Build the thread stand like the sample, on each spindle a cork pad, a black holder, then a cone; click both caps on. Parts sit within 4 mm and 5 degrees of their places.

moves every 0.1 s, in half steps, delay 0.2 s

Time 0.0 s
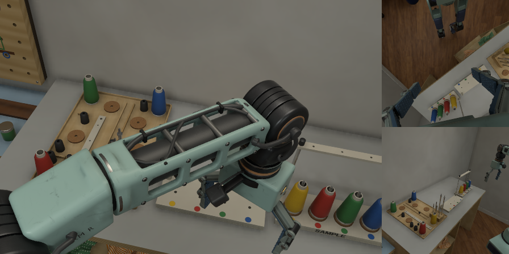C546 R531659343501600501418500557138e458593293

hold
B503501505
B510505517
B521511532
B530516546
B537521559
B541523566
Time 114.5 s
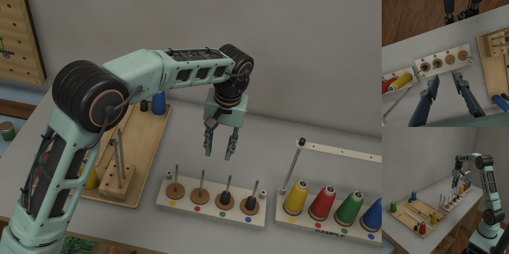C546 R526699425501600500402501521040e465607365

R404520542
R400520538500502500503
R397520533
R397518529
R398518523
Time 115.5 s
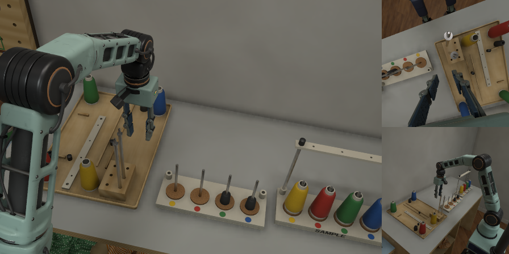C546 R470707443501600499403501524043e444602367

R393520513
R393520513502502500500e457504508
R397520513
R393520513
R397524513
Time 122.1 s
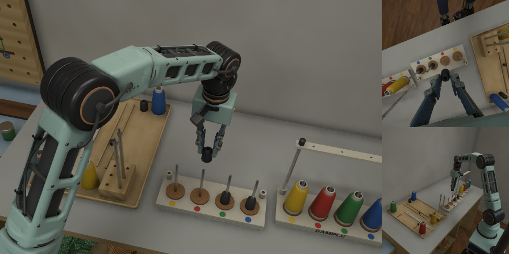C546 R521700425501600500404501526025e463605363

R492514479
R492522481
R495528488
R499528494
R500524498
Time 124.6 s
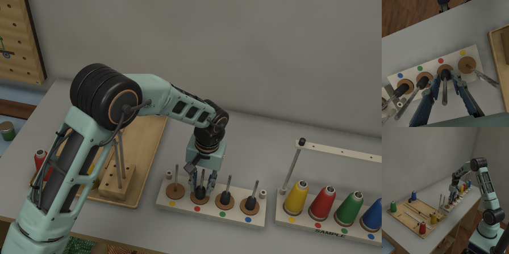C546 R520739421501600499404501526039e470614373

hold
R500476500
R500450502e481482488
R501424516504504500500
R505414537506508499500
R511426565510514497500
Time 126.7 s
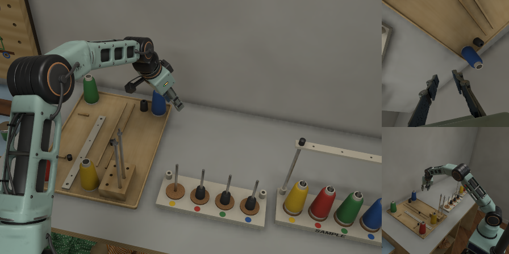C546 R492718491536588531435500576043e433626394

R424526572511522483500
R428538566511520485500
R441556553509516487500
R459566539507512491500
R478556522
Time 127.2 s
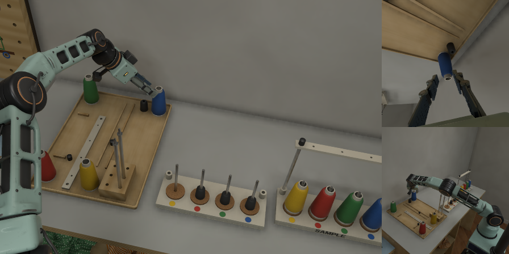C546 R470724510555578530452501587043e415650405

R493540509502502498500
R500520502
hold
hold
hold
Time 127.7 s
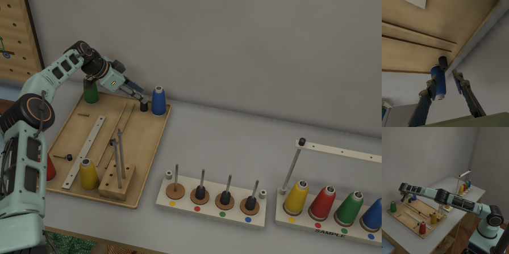C546 R464737515561574529457500590043e415667409

R496516500
R494532501
R496542502
R498542500
R500538500
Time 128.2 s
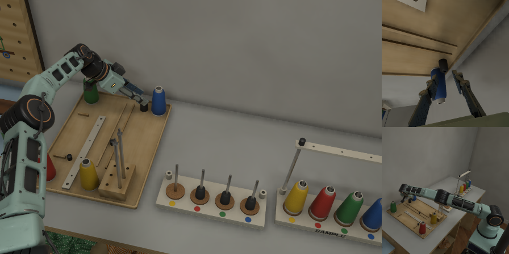C546 R463741515560574529457500590043e415671410

R500532500
R500518500
R500506500
hold
R500498500500500500460
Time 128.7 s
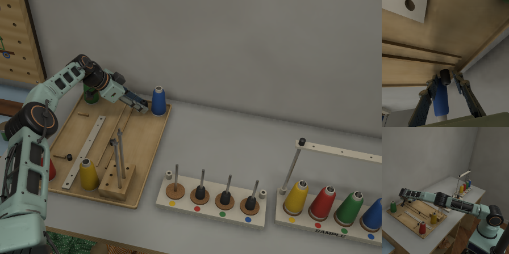C546 R463749515560574529457500590043e415675410

R500500500500500500460
R500500500500500500460
R500500500500500500465
hold
hold
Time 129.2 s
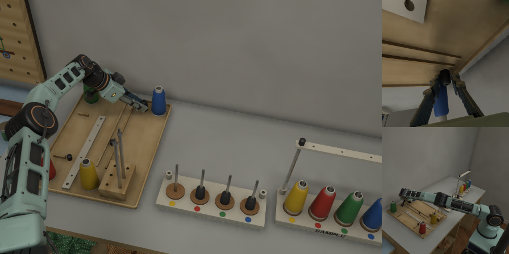C546 R463749515560574529457500590027e415675410

hold
hold
Re492506497
Re486514497
R500500500e484516495
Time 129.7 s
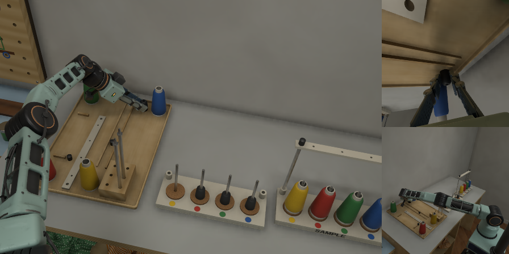C546 R463749515560574529457500590027e415675410

Re484522497
Re488522499
R500500500
Re490526497
Re488534497
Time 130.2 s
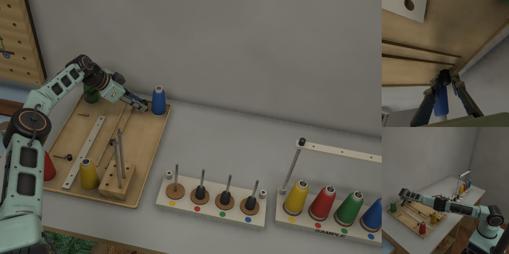C546 R463749515561574529457500590027e411680409

R498500502e492528497
Re494524496
Re498526500
R500492500
R500472500
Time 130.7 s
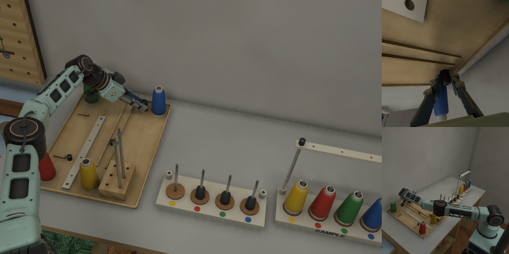C546 R463749515561574529457500590027e409687409

R503450492500498500500e476476496
R504432476500494500500e441462483
R504424458500492500500e418450467
R505426442500490500500e417442463
R510434433500488500500e423440457
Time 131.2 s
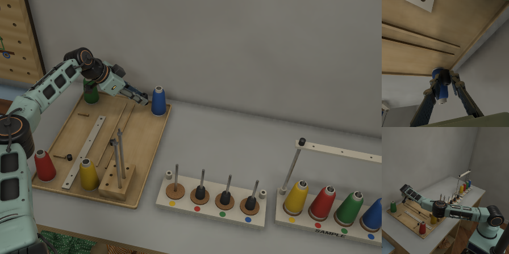C546 R464737512559574531454500589027e403683406

R511440423498486500500
R511442417498486498500
R513442415498486498500
R515446413498484500500
R520448411498484500500e483404442
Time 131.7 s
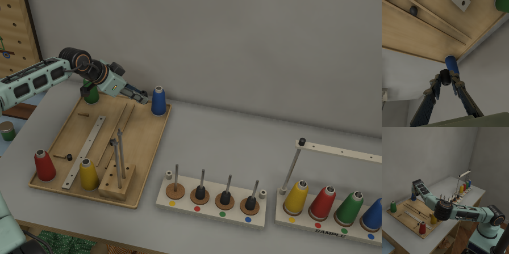C546 R467719492555574539442499581027e382664393

R524450408498484500500e495402441
R530456408498484500500e511396441
R536462409498482500500e531390440
R542468409498482500500
R546476412498482500500
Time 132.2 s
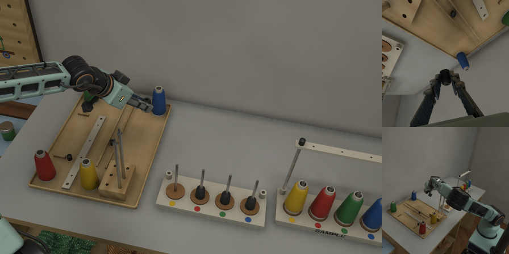C546 R473706468548574548429500571027e378636376

R552482410498482500500
R556488412498484500500e611398427
R555494418498484500500e623414424
R552498426498484500500e619434426
R545500438500486500500e596458438
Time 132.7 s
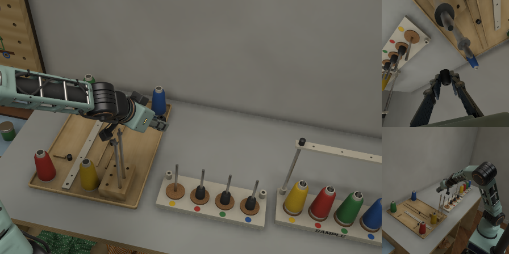C546 R487700443539574555419500558027e402604357

R539504447500488500500e579474446
R532506455498490500500e570482452
R531510461498492500500e555488465
R523518470e524498496
R513518483500498500500e498504518
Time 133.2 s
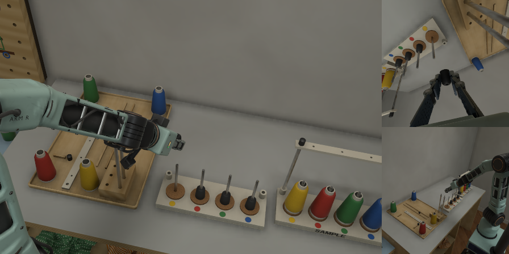C546 R499701428532575558412500548027e429592339

R503510494500498498500
hold
R500500500
hold
R500500502
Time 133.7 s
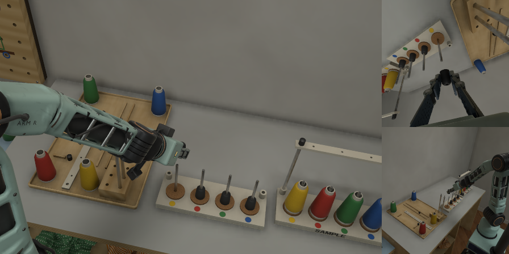C546 R501704424532574559412501547027e432592339

R498504496
R491514483
R490524479
R493532485
R497534494
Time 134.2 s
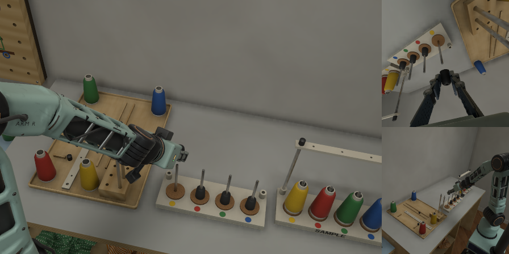C546 R500706422531574559411500546027e431592339

R498528498
R500516498
R498510498
hold
hold
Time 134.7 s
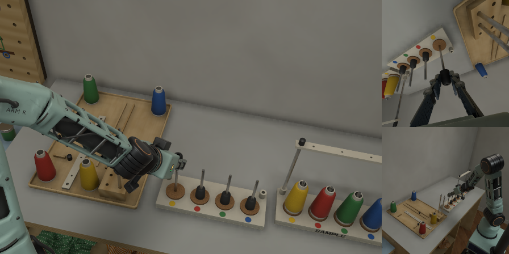C546 R500711421532574560411501546027e424596352

R500498500
R500486502
R505474508
R507470515
R507472517
R507476515
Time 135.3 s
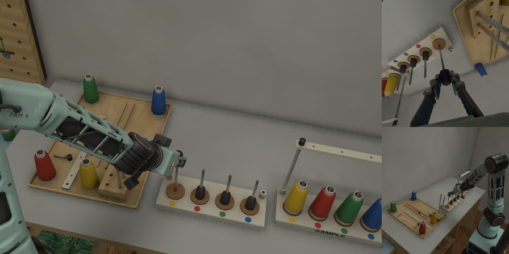C546 R500709421532574559411501547027e427594346

hold
R502496502
hold
hold
R495510488
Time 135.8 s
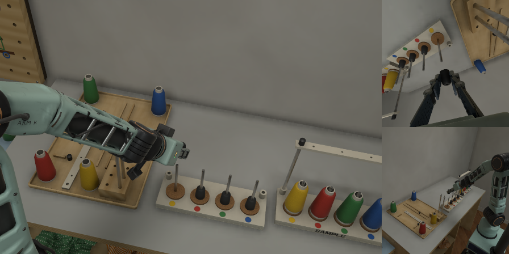C546 R501704424532574559411501547027e432592339

R490520475e500498496
R490528479e479508530
R495534492
R498532500
R500522500
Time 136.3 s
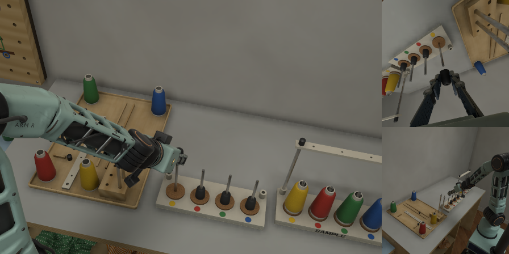C546 R500707421531574559411500546027e430592342

R500510496
R498510498
hold
hold
R498498500
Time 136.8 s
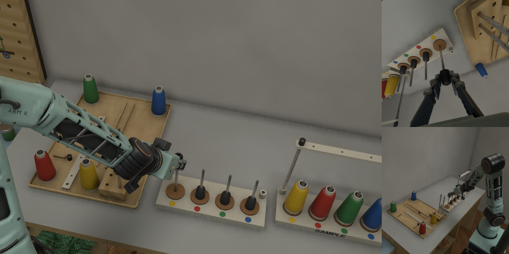C546 R500711421532574560411501547027e425596352

R498486502
R503474510
R507468515
R507472517
R507478515
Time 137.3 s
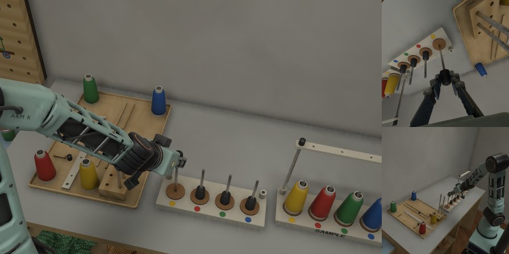C546 R500709421531574559411501547027e428593345

R505486508
hold
hold
hold
R495508490
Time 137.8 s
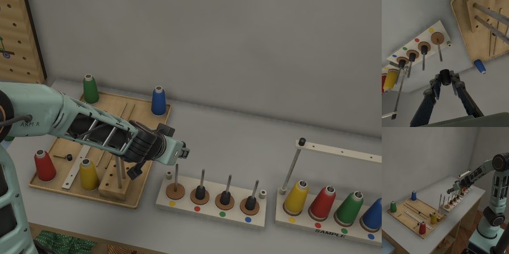C546 R501704424532574559411501547027e433592338

R490514481
R490522481
R493530487
R496530496
R500522498
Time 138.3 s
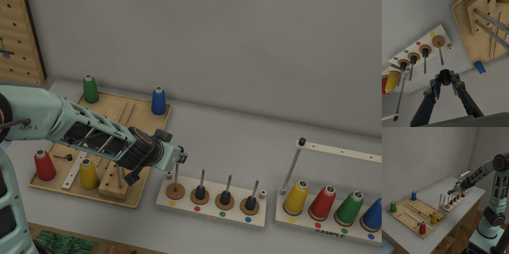C546 R500707421531574559411500546027e432592339

R502518498
R500514498
R500508500
hold
R500500500
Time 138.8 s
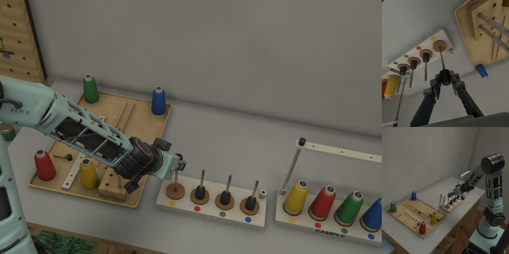C546 R500713421531574559411501546027e425596352

hold
R500504500
R500520500
R500538500
R500554502
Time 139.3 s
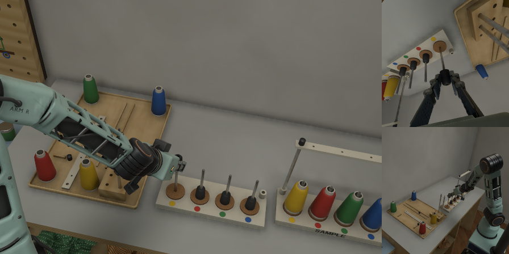C546 R500714421531574559411501547027e424596353

R502562502
R502572500
R500580498
R500574498e505572581
R500558500e509556557
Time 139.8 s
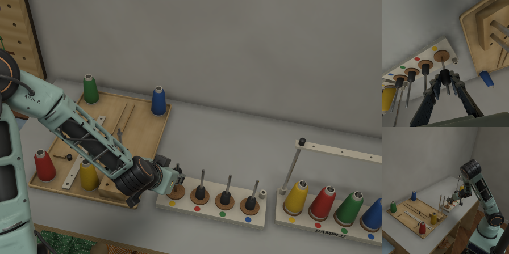C546 R500730421531574559411501546027e420610377

R500540498
R500526498500500500513
R500512500
hold
R498500500
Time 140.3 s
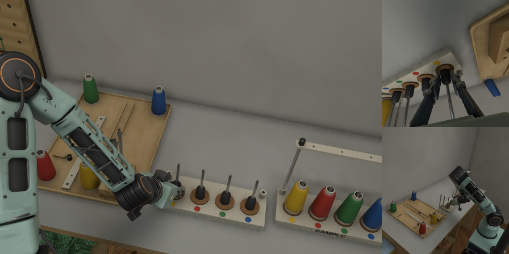C546 R500743421531574559411501546034e421625392

hold
hold
hold
R500480500
R500456500
R500428502
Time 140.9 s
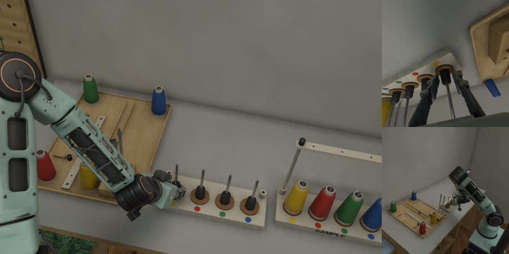C546 R500743421531574559411501546040e421625392

R501410506
R503402514498500502500e515400371
R504404526496500504503
R512416549494498503500
R518436572494498503503e525480462
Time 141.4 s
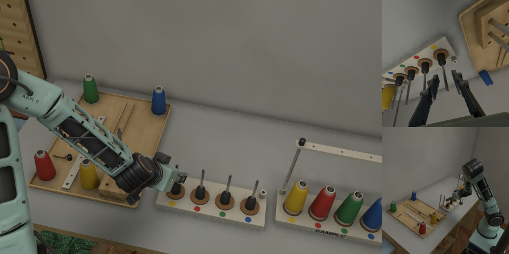C546 R500724422531575559411500546040e421605370

R520464590492498503500e490520541
R514492600490498505500e472548590
R501506602490498505503e470560598
R489508603490498505505e470564588
R479508603490498505500e475566578
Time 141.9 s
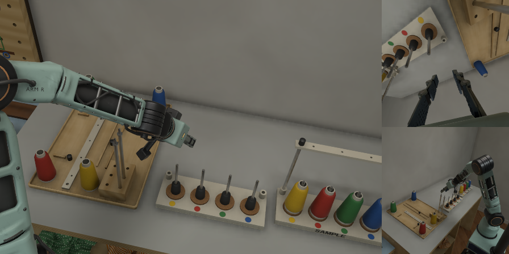C546 R504709442527580553411500545046e424603366

R473508600490498505503e480566569
R469506600492498505500e487566563
R465506601492498505500
R463508599492498505503
R464506597492498505505
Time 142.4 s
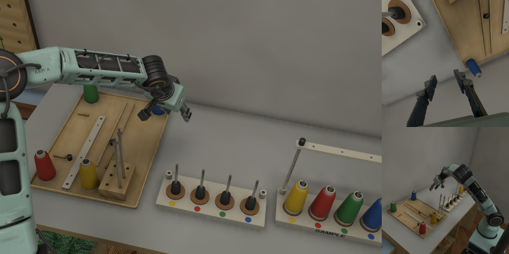C546 R498711470522587545410501543054e418621388

R462504595492496505500
R462506591492496503500e530568545
R469506578494498503500e535564537
R474504568496498504503e544556530
R479506558498498504500
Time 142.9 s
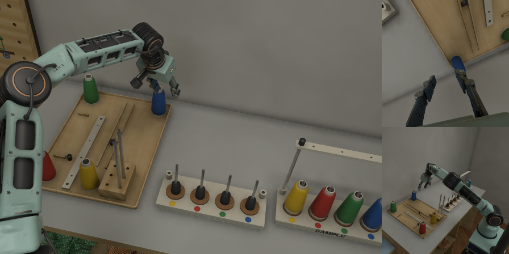C546 R487713496517592535409501541059e423640402

R479510552498498504500
R485516539498498502500
R492520525
R495512514
hold
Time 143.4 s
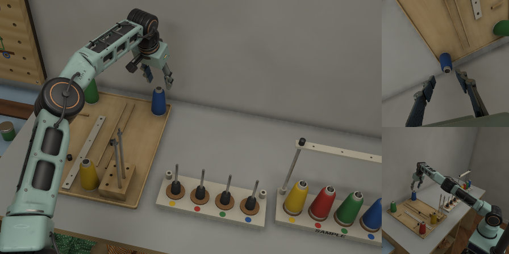C546 R481716511514594530408501540062e436655409

hold
hold
R498518500
R498538500
R498552500
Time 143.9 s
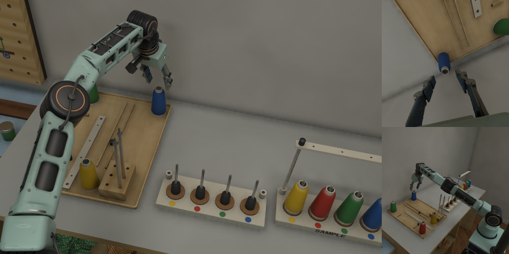C546 R480718512514594531408501539062e437657409

R500552500
R500546500
R498536500
R498520500
R500506500
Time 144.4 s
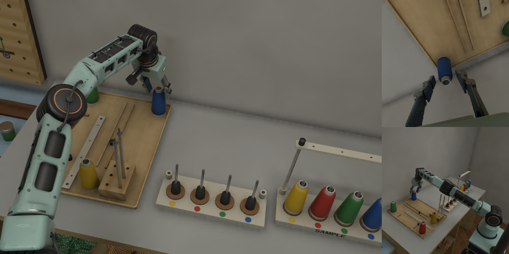C546 R480730512514594531408501539062e435660410

hold
R502500500500500500474
hold
hold
hold
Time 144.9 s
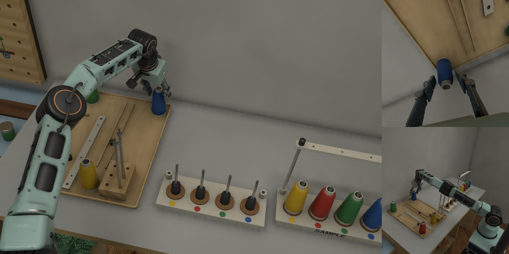C546 R480733512514594531408501539055e434661410

hold
hold
R500500500500500500494
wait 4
R500478498
R503456494
R514434479e493462491
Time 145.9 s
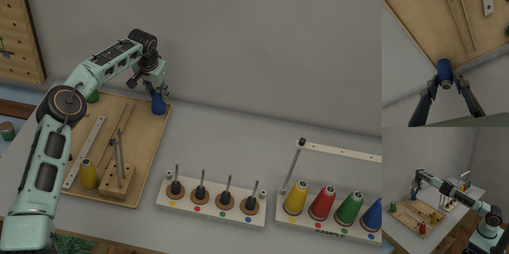C546 R480733512514594531408501539041e434661410

R529432460e485450487
R541438443e482438480
R548452432e486438479
R554460426e490442475
R559464421498500500500e496446476
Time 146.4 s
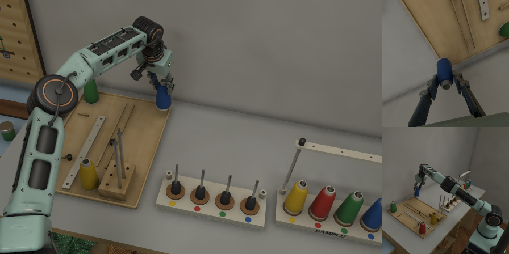C546 R486718504514594532408500539041e431649407

R559466417e502448474
R559466419e508452475
R561466417e514454473
R561466417e518456473
R563466415e522460474
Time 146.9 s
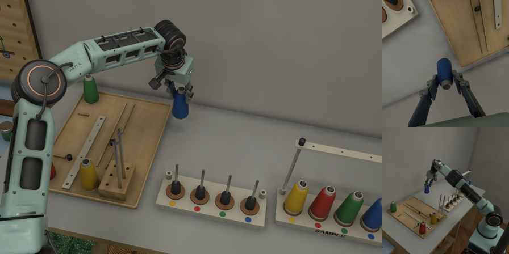C546 R502708483514594531408500539041e430634399

R563466417e524462474
R561468419e528466474
R561466419500498500500e528468472
R561466417e532472473
R561466417e534474473
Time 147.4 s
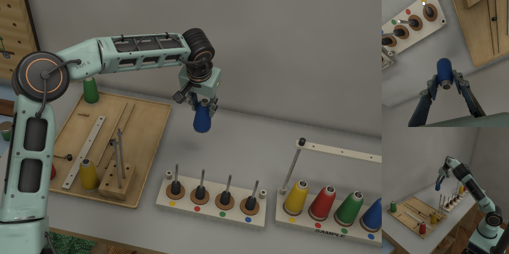C546 R519699461514594531408501539041e436623392

R559466419e534478475
R561466419
R561466417
R561468417
R559470421
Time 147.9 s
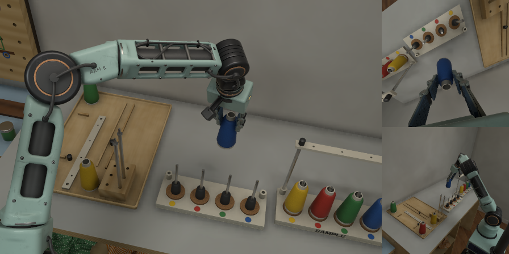C546 R538689436514594531408501538041e448614382

R557478425e542496483
R552496432
R545516442
R529526462500500500500
R511528485
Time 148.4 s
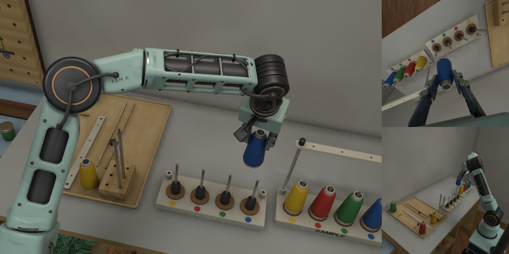C546 R552683417514594531408501538041e457613378

R502518496
hold
hold
hold
R498520502
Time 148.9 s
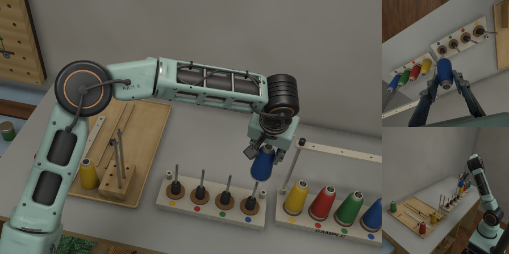C546 R556689412514594531408501538041e460614377

R498540502
R500554502e505514516
R500558500e506518519
R500568500e509520517
R500578500e513522517
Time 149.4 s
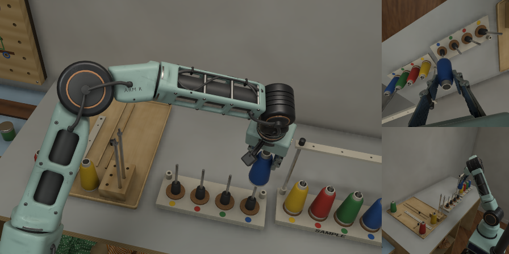C546 R556696412513594531408500538041e461615379

R500582500e514524519
R500584500
R500570500
R500552498
R498536498
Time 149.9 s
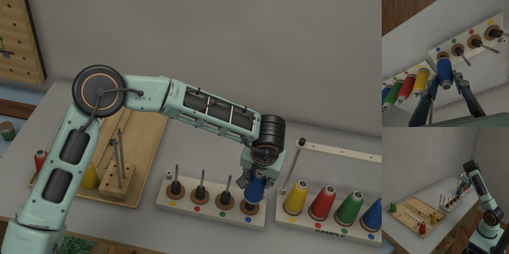C546 R556717413513594531408500538041e465622384

R498526500500500500515
hold
R500502500
hold
hold
